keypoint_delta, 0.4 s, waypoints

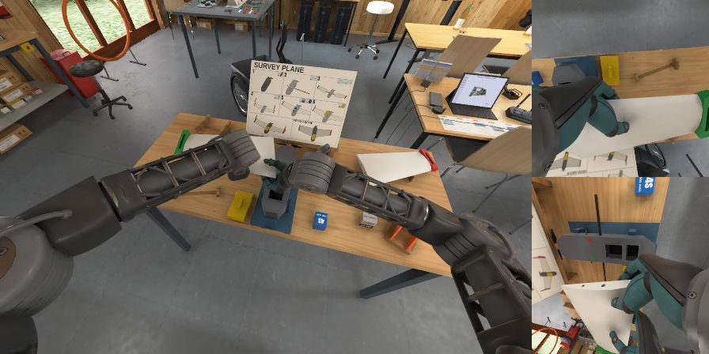R 7 475 405, -64 21 74, 17 98 -13, 19, tips 16 29 124, 22 63 125, 4 62 124, -12 62 121. L -116 474 441, -29 35 89, -11 -94 33, 21, tips 15 -28 124, 21 -64 125, 4 -64 126, -12 -77 122. Base. Head -17 52. Camera 725, 0 79 61, 100 0 0

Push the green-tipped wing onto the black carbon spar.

R500500500503514498498486502t502532486i499484495m501490496r500498499 L500500500502516495498484506t502480494i499513496m500507497r500503499 B500500500
